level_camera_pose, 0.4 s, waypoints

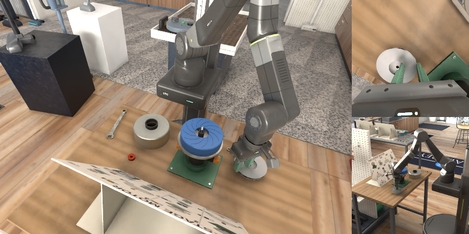R 245 580 377, 0 100 0, -94 0 -35, 32. Base. Camera 614, 3 69 72, 100 -4 0
R561645344500600500406500465032 B500500500

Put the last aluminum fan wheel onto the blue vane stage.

R559615344506600502407506465000
